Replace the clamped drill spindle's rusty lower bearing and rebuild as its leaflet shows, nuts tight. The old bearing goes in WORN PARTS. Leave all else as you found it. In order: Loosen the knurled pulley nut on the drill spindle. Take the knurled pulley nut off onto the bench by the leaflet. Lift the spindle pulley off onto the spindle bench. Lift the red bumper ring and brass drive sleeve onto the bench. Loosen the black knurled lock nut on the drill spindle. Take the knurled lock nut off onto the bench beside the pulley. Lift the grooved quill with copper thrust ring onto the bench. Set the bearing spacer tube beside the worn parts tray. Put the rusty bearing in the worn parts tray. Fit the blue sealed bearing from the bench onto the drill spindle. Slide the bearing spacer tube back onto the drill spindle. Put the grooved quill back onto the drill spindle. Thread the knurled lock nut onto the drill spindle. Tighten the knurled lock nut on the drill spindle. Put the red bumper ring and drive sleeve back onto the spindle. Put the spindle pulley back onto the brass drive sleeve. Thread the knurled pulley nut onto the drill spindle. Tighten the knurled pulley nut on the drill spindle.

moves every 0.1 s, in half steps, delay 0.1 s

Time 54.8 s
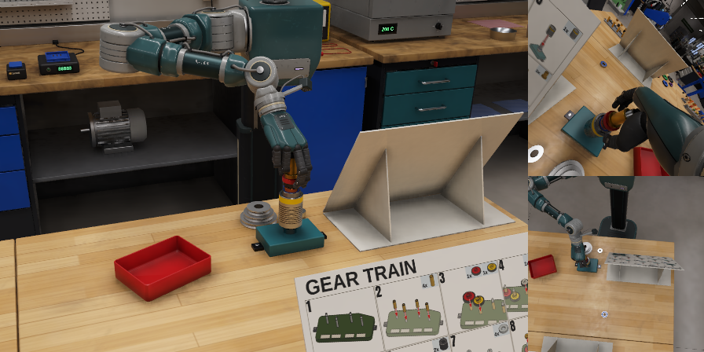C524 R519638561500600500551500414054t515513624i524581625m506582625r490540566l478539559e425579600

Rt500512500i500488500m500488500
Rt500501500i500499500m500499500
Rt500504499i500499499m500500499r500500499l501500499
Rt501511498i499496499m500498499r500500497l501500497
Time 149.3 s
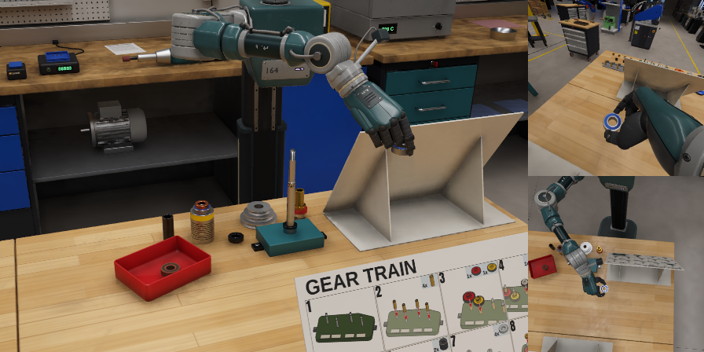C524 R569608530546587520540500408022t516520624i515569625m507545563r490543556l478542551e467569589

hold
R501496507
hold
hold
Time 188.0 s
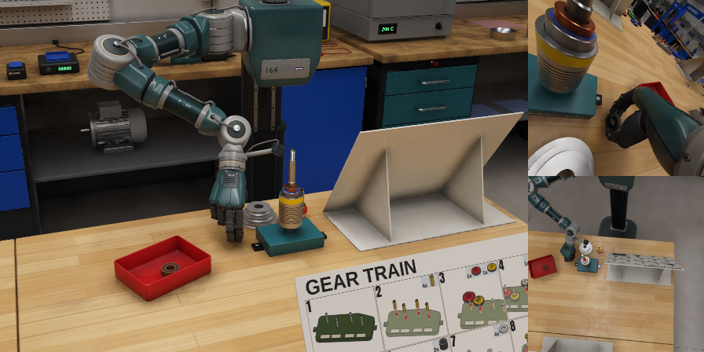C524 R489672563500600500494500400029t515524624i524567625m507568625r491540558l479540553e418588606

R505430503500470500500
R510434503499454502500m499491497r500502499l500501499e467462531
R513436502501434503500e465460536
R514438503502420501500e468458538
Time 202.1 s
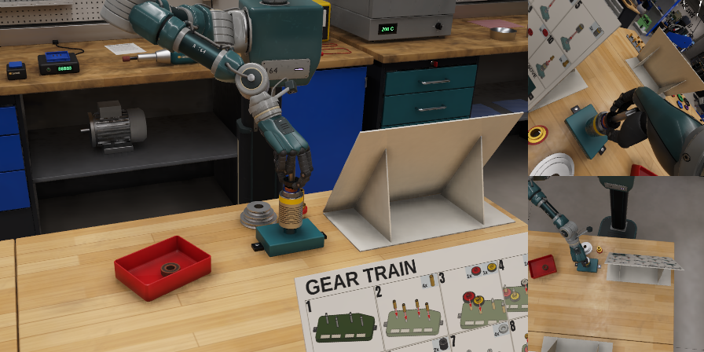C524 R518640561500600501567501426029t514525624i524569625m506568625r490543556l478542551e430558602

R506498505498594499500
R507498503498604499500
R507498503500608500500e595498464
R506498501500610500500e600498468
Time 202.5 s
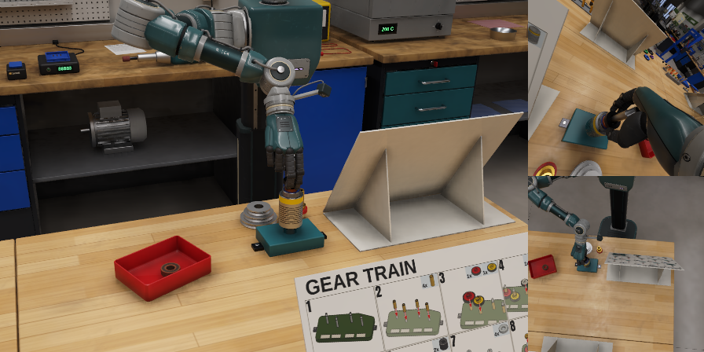C524 R518640561501600501505501400029t514525624i524569625m506568625r490543556l478542551e439564596

R506498501499610502500e601498476
R504498500499610502500e594504481
R504500500500610500500t506517496i498491498r500501500
R504500502500610500500e579502494
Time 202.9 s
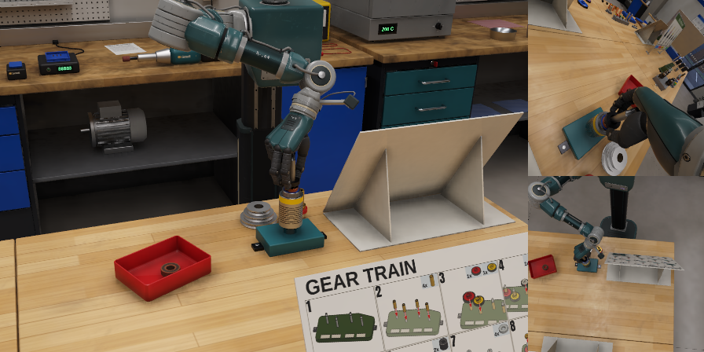C524 R519640561500600501430501428029t514525624i524569625m506568624r490543556l478542551e459564590

R502500501500610500500e579480503
R503500499499596502500t504510498i499495499m500496499e565476507
R503498499499556502500t500502500i500499500m500499500
R501500498498522499500t499499500i500501500m500501500
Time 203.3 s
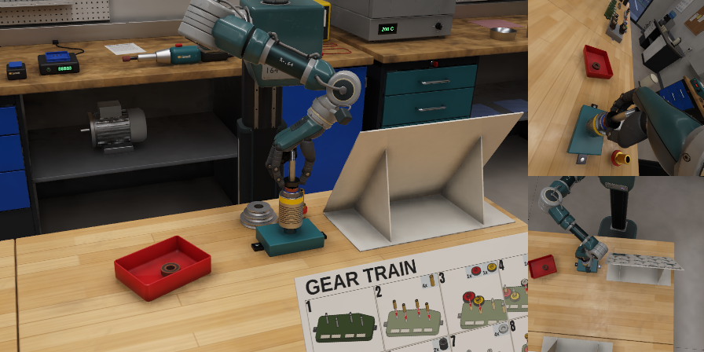C524 R519640562500600500400500499029t515525624i524569625m506568624r490543556l478542551e474562590

R500500500t500498500i500501500m500501500
Rt501498500i500502500m500502500
Rt501498500i500503500m500503500
Rt501493500i500507500m500508500r500499502l500499502
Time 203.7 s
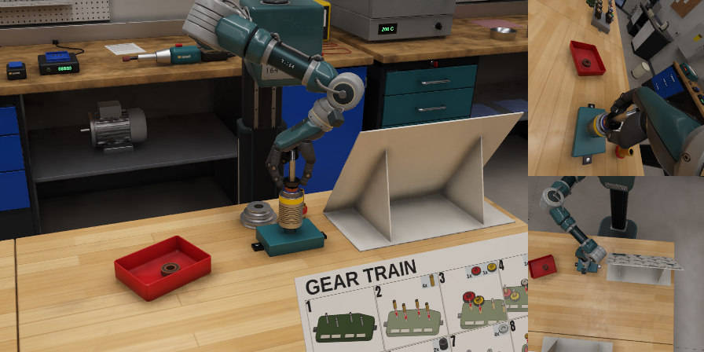C524 R519640561501600500400501509034t513522624i524571625m506570625r490543556l478542551e475562590

Ri500507500m500508500r500497504l500499503
Rr500496505l501498506
R500498504r500499506l501499504
Rr500500504
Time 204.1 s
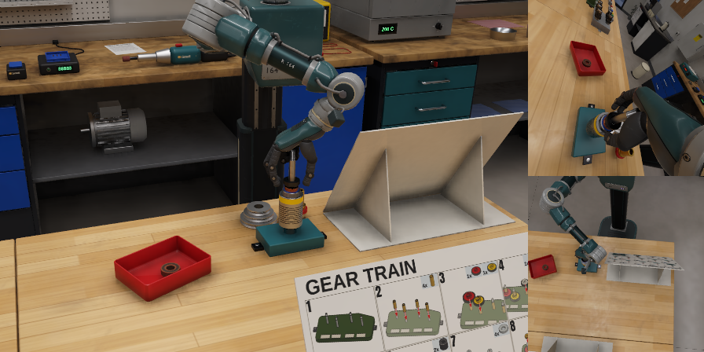C524 R519640561501600500400501509048t514516624i524578626m506578625r490540560l478540554e475562590

Rt501500500r500501503l500500502
Rr500500502
Rr500500502l500500502
R501498503500498500500r500500502
R503498504499462502500
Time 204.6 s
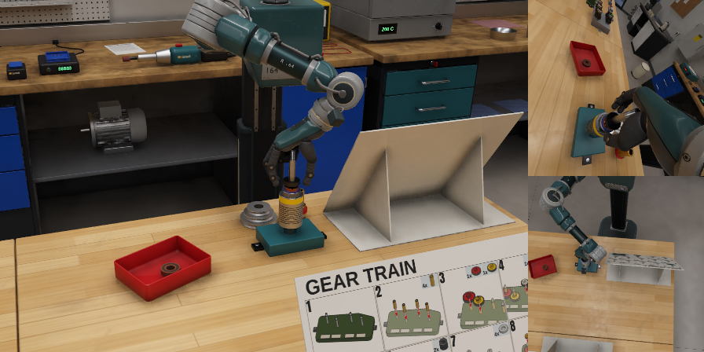C524 R519640561501600500400501509049t515515624i524579626m506579625r490540565l478540558e475562590

R504498502499418502500e480472508
R504498502499396502500l501499501
R501498503499392502500e446468511
R501498503500390500500
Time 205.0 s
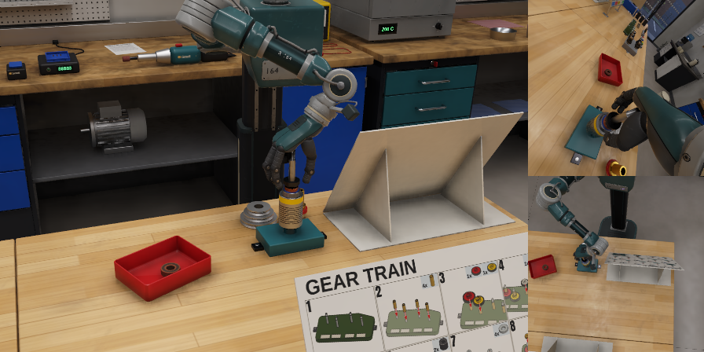C524 R519640561500600500409500459049t515515624i524579626m506579625r490540566l478540559e470557592

R501498503500390500500e421480515
R501498503499392502500
R503498504499392502500e396516518
R501498503500390500500
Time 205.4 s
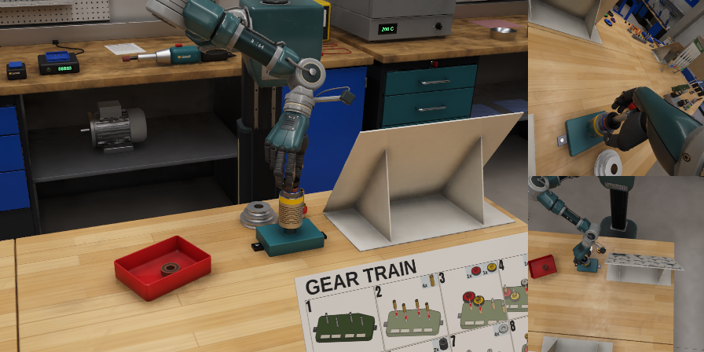C524 R519640561500600500469500405049t515515624i524579626m506579625r490540566l479539560e454552595

R500498500500392500500
R500498500498404499500
R502500501500420500500e452504521
R502500501500428500500
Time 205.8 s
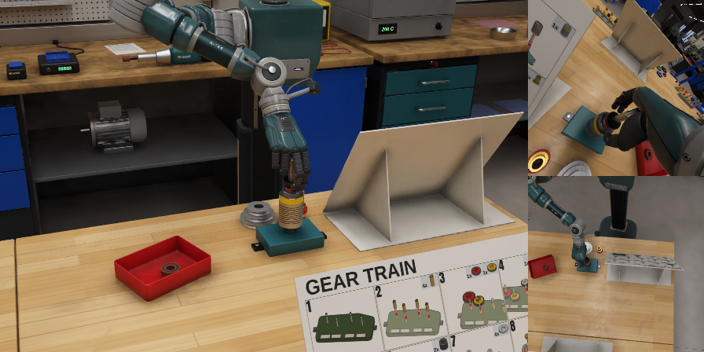C524 R519640562499600500547500412049t515515624i524579626m506579625r490540566l479539560e434557601

R502500501501436498500
R500500500501442498500
R501498498500446500500e483532498
R503498499500448500500
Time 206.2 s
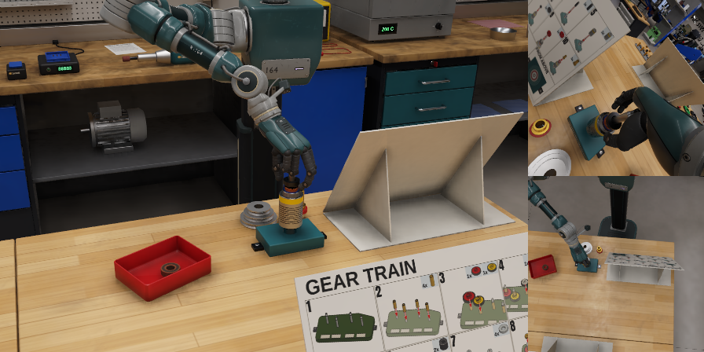C524 R519640562500600500583500445049t515515624i524579626m506579625r490540566l479539560e429557603

R499500502500442500500
R501500503500434500500
R503500504500430500500
R503500504500418500500e530550475
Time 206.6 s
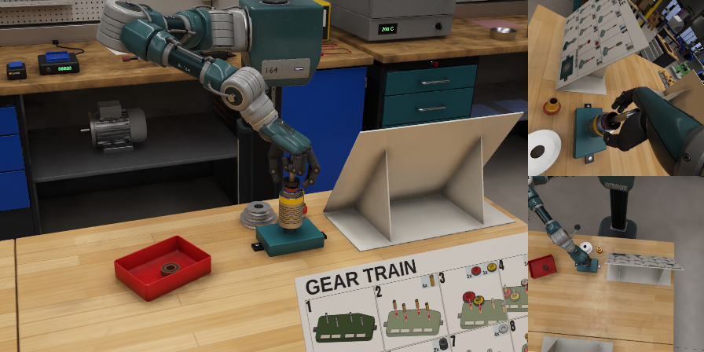C524 R519640561500600500599500485049t515515624i524579626m506579625r490540566l479539560e427569601

R503500504499402502500
R503500504499394502500e577534460
R503500504500390500500
R503500504500388500500e601510467
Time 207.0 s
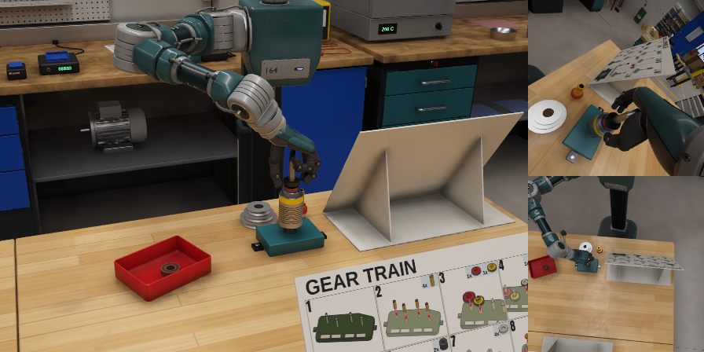C524 R519640561500600500585500552049t515515624i524579626m506579625r490540566l479539560e437578594

R501502503499388502500
R501498503498390504500
R500500504497390505500e595498488
R500500504497390505500t500506500i500494500m500495500
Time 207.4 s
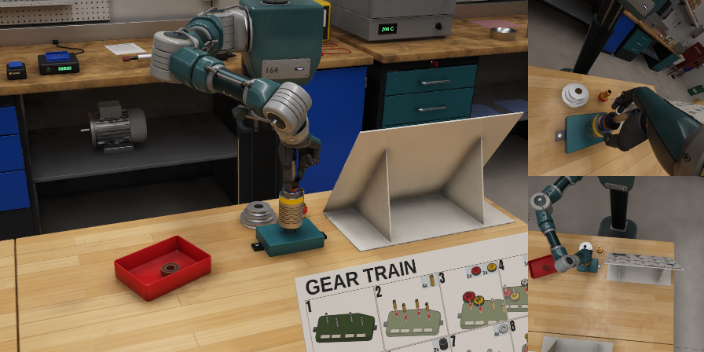C524 R519640561502600500518499598049t515515624i524579626m506579625r490540566l479539560e458581588

R501498503498388504500t500511500i500489500m500490500e572480499
R500498500498414504500t500512500i500488500m500489501
R500498500497458505500t500501500i500499500m500500501
Rt500505499i500499499m500501499r500500499l500500499
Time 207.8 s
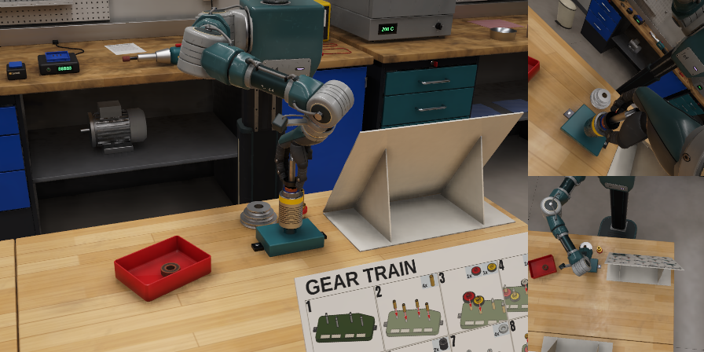C524 R520640561501600501445500584032t515523625i524570626m506570625r490540566l479539560e472577587

Rt501511497i499496498m500499498r500500497l500500497
Rt501515496i499493498m500494497l501500497
Rr500500497
R500498504498508499500t502516496i499491498m500494499r500500497l501501497e500496500
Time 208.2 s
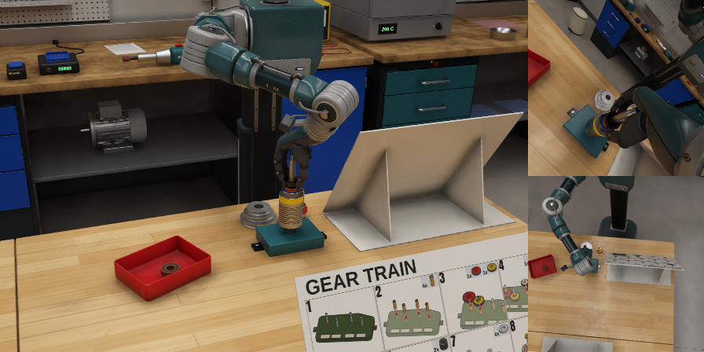C524 R519640561500600501441499581030t515524624i524570625m506569624r490540564l479539557e473577587

R500498504498546499500e484500501
R500498504500588500500r500500497
R499498502501606498500m500496499r500500497l500500498e445516500
R498498504499610497500l500500498
